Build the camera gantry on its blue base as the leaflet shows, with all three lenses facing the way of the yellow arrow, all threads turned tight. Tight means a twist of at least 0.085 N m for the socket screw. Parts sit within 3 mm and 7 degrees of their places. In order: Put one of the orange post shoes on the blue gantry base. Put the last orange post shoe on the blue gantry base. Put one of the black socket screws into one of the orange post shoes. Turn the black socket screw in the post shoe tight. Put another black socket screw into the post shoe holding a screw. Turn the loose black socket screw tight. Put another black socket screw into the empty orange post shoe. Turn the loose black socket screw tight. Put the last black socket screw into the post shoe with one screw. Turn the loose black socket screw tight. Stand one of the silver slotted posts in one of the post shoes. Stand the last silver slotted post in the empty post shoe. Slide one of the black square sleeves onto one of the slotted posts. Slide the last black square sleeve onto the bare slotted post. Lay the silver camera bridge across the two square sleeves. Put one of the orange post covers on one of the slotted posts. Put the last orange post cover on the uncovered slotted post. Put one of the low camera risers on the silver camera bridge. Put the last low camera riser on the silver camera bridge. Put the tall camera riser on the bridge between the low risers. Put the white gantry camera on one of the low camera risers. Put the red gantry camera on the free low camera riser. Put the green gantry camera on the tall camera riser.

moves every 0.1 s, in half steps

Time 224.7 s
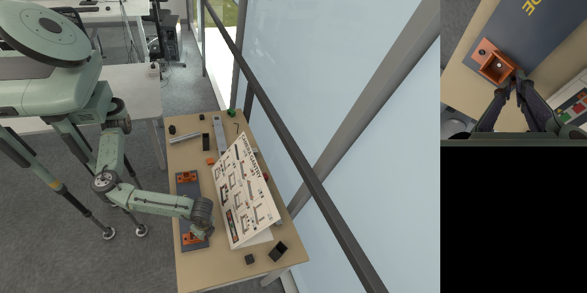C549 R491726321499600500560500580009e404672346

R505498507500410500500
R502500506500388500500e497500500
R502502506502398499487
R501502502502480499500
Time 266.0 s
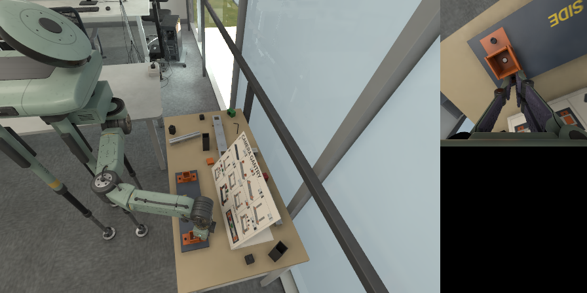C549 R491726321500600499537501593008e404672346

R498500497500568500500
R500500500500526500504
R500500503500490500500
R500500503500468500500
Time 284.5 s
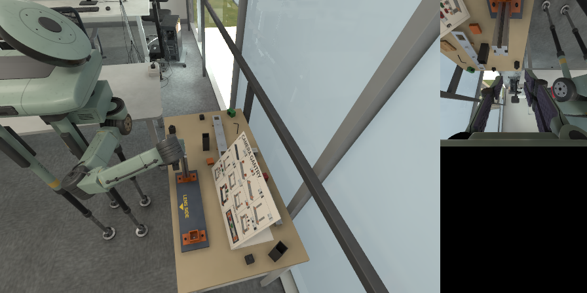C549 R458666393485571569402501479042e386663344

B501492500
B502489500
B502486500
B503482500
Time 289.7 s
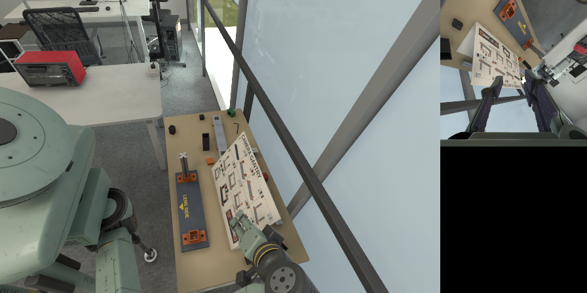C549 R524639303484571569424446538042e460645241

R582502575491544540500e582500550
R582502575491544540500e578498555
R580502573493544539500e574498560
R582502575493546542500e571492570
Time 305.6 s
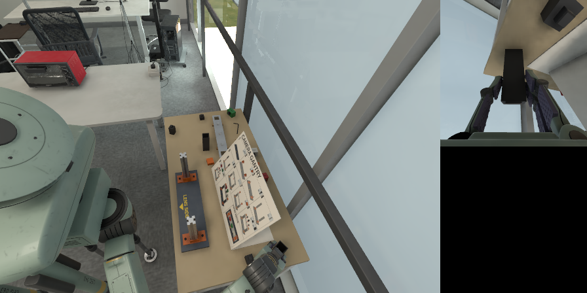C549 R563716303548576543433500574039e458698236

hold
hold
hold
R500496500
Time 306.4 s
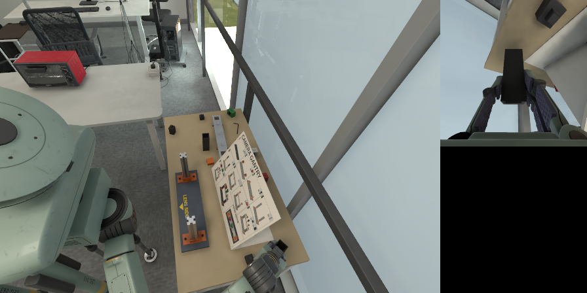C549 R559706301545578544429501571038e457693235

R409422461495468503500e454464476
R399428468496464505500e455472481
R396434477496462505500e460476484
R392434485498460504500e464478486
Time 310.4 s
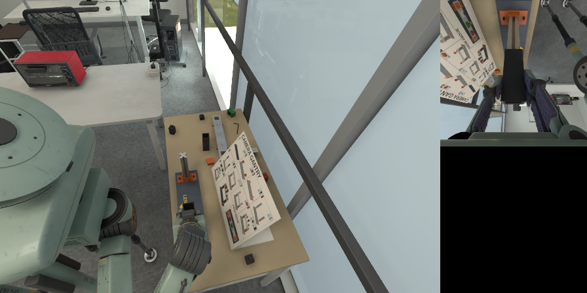C549 R481666317487577563402500480038e446681229

R500546500e487536499
R500564500e481552501
R500574500e478560503
R500580500e476566507
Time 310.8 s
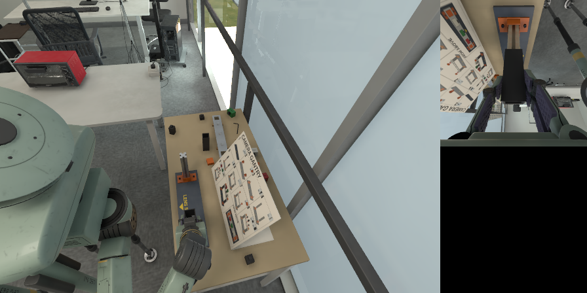C549 R481681317487576563402500480038e442692229

R500580500e475566510
R500578500e472564512
R500576500e471562515
R499562498e476552514
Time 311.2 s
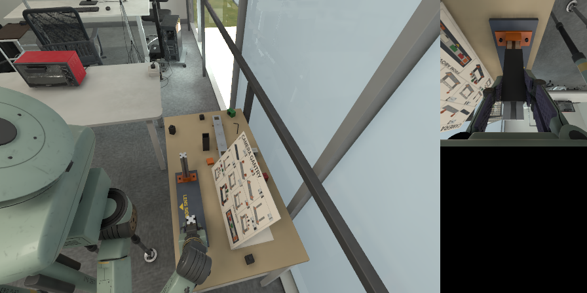C549 R481698317487576563402500480038e436706232

R500546500e481540511
R500526500
R500512500500500500512
R500504500
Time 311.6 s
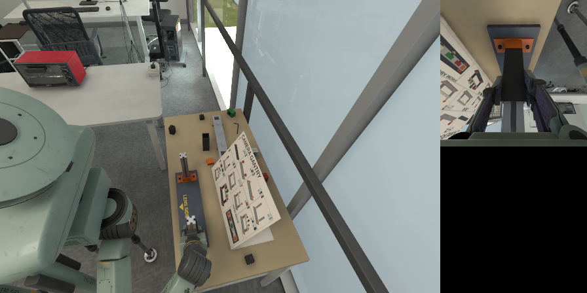C549 R481704317487576563402500480039e434712234

hold
hold
hold
hold
R500498497
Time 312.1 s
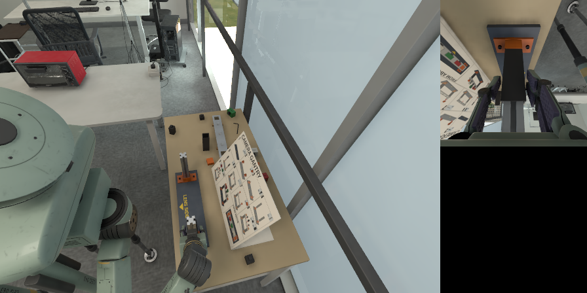C549 R481704317487576563402500480050e434712234

R504482485
R505460469e497464485
R508434455499498498500e487420470
R510412454498496497500e497404471
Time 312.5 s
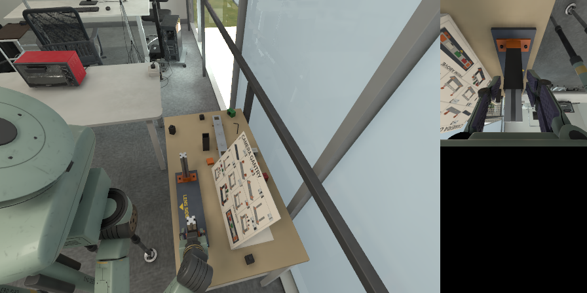C549 R483695311487577563402500480050e433703230

R510396486496490491500e531402481
R507394527494484485510e559402493
R505418570491480484500e581404507
R506442599491478484500e594412520
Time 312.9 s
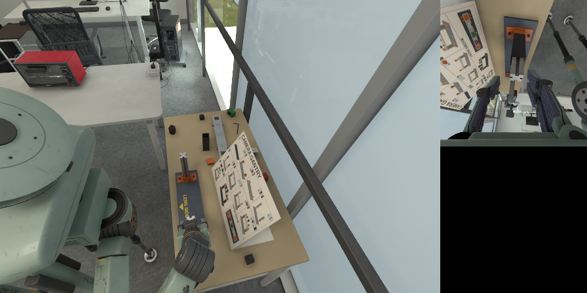C549 R484674315489581557405508470056e443681228

R505464616492476481500e601420532
R505482619492476481500e600426545
R504492624489472481500e606424560
R504498621489472481500e601428571
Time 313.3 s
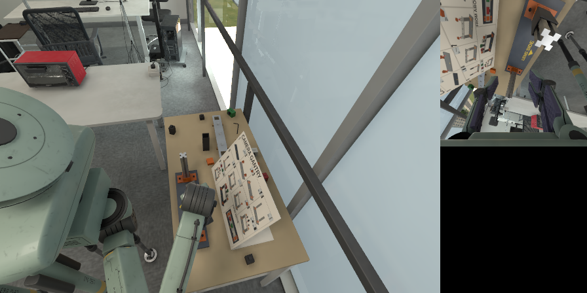C549 R485668341490587548415517451060e465663239

R504504621489470481500e597430583
R506506623489468481500e593430598
R504506621490468482500e583436608
R503508623489468484500e575438621
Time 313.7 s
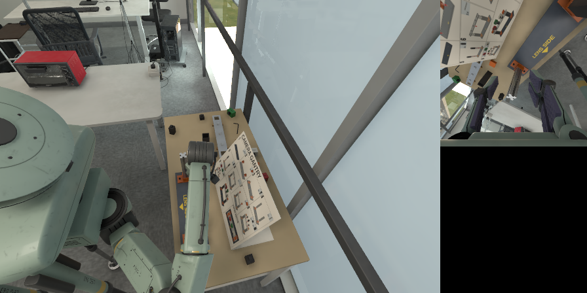C549 R486669367491592538431522431060e485647260

R504508621487468482500e579466637
R505508619489466484500e573484646
R505510619488466486500e563500653
R503510623487466485500e549502661
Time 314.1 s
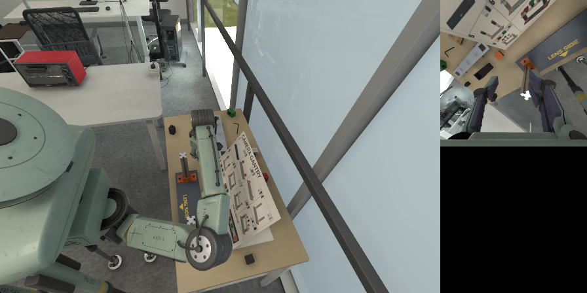C549 R486670393494596526454520414060e500642292

R504514621486468488500e525494651
R505516619488468489500e507486642
R504520621488468489500e495490643
R503526620489470491500e485500640
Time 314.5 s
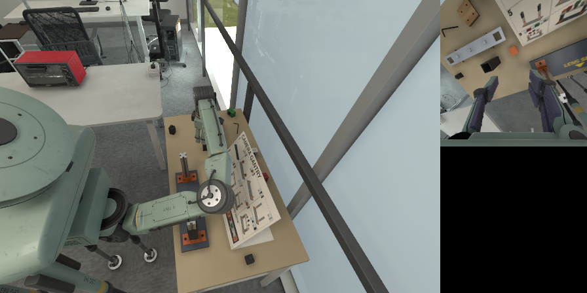C549 R487673419496599514478513403060e502640325

R502538618487470492500e479512637
R504550610490472492500e472520624
R505570594491474494500e476532605
R503588578491476494500e479544588
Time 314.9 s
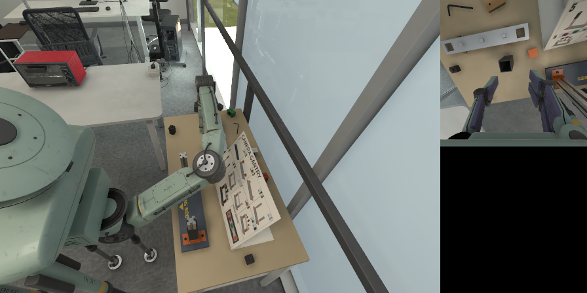C549 R487684442498600504500504400060e496644352

R503588549494480495500e489542554
R502576523495486496500e498536526
R500546507e503522508
hold
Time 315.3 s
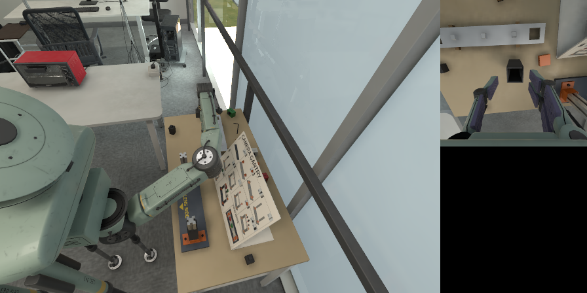C549 R487699449500600499510499401060e494651360

hold
hold
R502522496
R503540493501498502500
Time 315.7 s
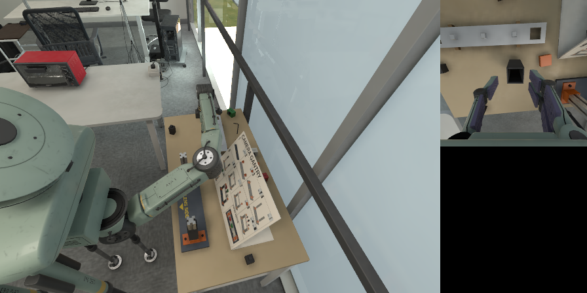C549 R487700449500600500510500401060e495652360

R502544496
R500540497500500500500
R500534500e504510499
R500526500500500500469
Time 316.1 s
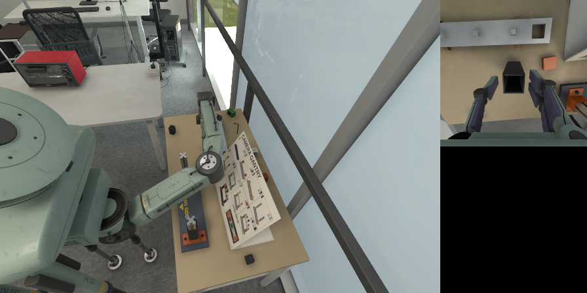C549 R488708448500600500511500401060e497657358

R500514500
hold
hold
hold
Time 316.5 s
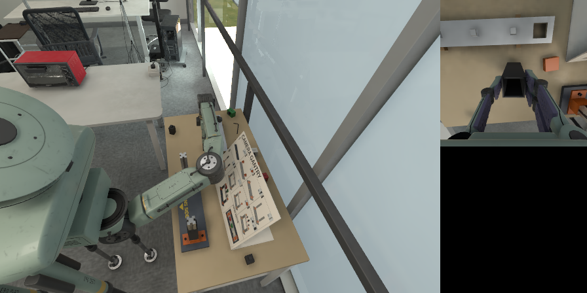C549 R488711448500600500511500401038e497657358

hold
hold
hold
R500496500
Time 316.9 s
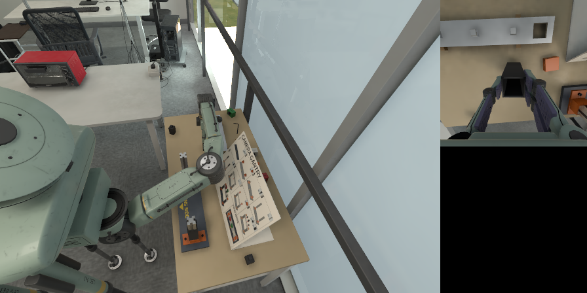C549 R488711448500600500511500401038e497657358

R502474496
R505448489
R516426464500498500500e506464467
R527418437e513454445
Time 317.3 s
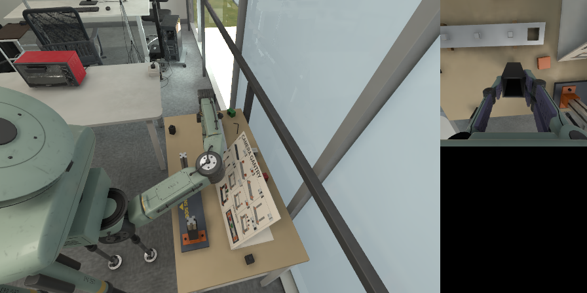C549 R489701444500600500511500401037e498653355

R529418419500496500500e517456427
R522420409e516460418
R510420403498496501500e512462416
R498422403498494501500e505464421
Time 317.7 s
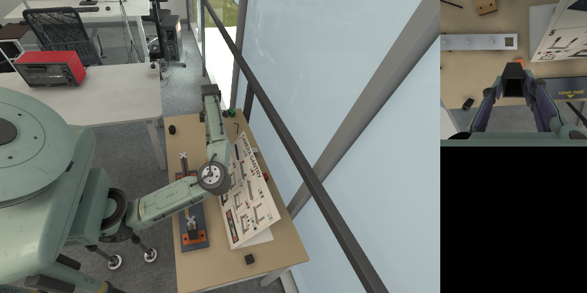C549 R494683425500600501514501401037e501644337

R480422409e498464428
R464420413497496502500e491462435
R447422420496494501500e487462446
R431424426e484462453
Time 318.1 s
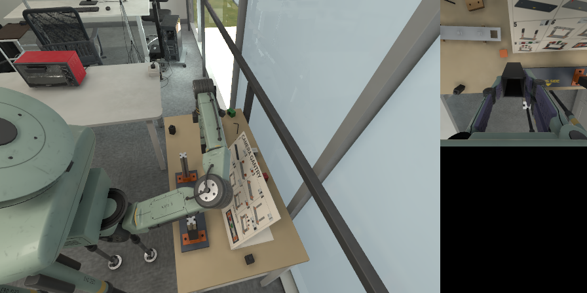C549 R487666406501600501518501402037e500635322

R418434438498496501500e482462464
R410446448e480466475
R418474462498496501500e487478485
R438502478e495490493
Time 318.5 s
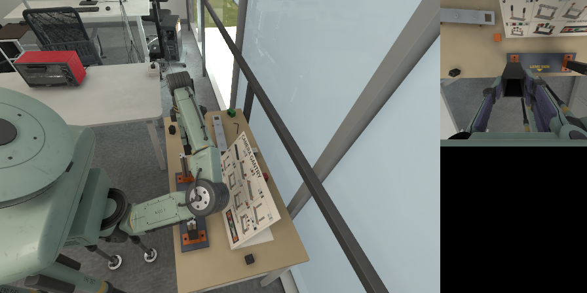C549 R470655394501600501520501402037e496628315

R466510490e499498498
Re500500500
R498500501500500503500
hold
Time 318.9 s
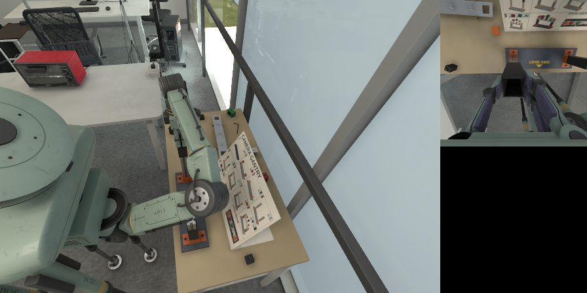C549 R466656393500600500521500402037e496628315

hold
R500504500
R498506501501500502500
R498508501
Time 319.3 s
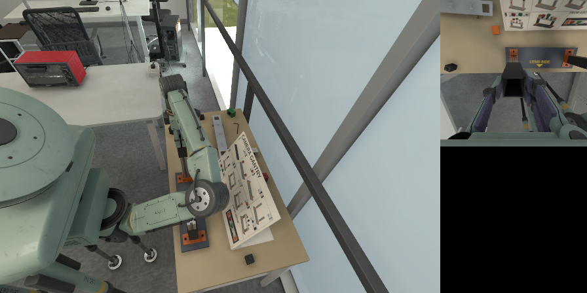C549 R465657393500600500521500402037e497629315

R500510500
R500510500
R500510500
R500510500
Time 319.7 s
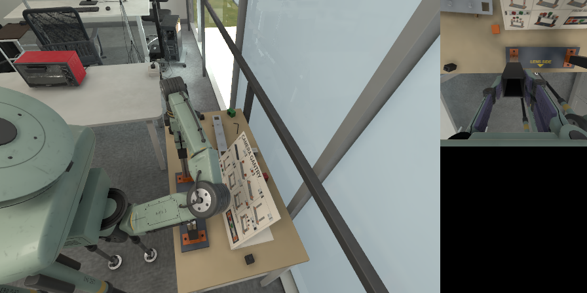C549 R465659393499600500521501402037e497630315

R500510500
R500510500
R500510500
hold
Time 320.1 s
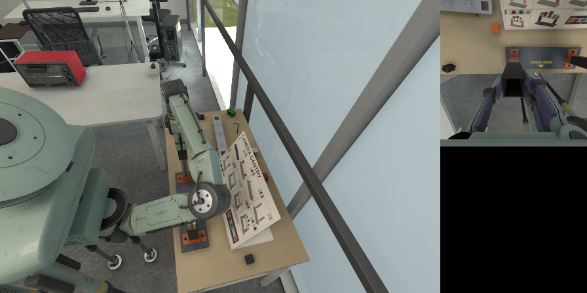C549 R465662393500600501521501402037e498631314

hold
hold
R500522500e504504495
R500546500e509514491
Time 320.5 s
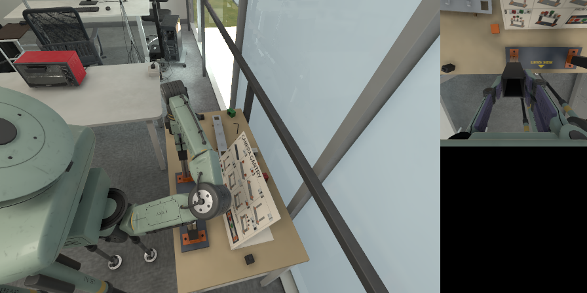C549 R465664393500600500521501402037e498631314

R500564500e514526492
R500574500e517532493
R500578500e517534493
R500582500e515534494
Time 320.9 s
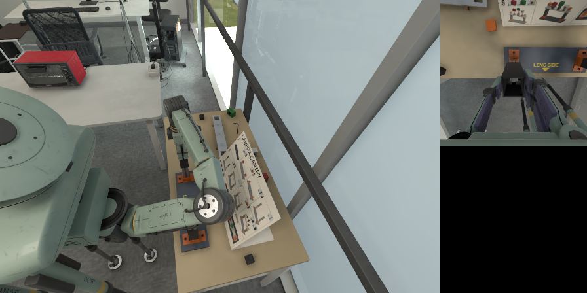C549 R465679393500600500521500402037e502638313

R500580500e514532495
R500574500e512530496
R500560500
R499544498
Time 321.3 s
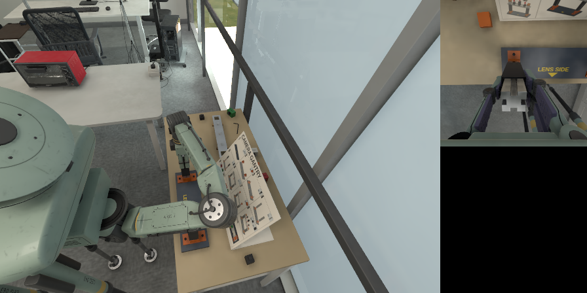C549 R465696393500600500521500402037e504645312

R499528498
R500512500500500500512
hold
hold
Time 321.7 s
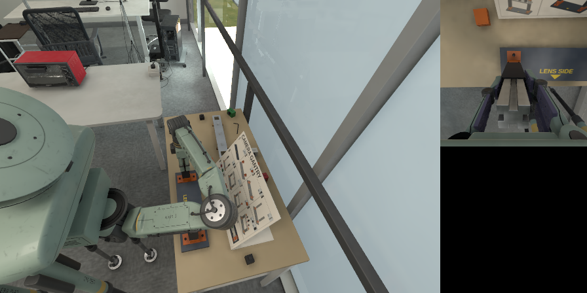C549 R465700393500600500521500402044e505647312

hold
R500496500
R500474500
R500446500e490474500
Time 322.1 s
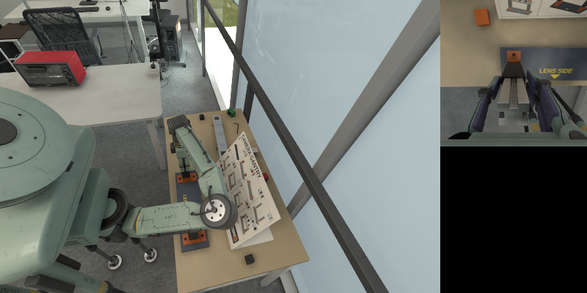C549 R465697393500600501521501402050e505646312

R500412500e483458500
R502390503500502500500e480452507
R513390522501514502500e479450515
R528408547504530502500e480458531
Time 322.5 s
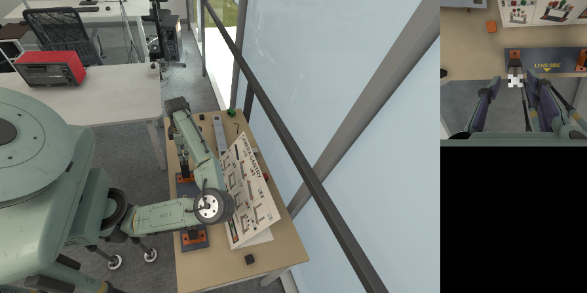C549 R467676395499600501516501401050e501636313

R543458572506540501500e499498554
R555506593507546503526
R559536598508552504500
R557544595508554504500
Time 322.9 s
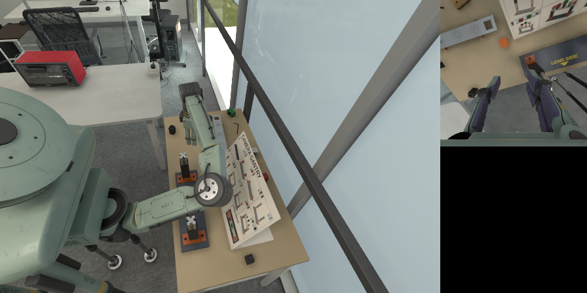C549 R477673414498600506482505402054e500637326

R554546591510556503500e509538558
R555550589511556505500e509544558
R556554590509558506500e502536555
R553552590509558506500e496526554
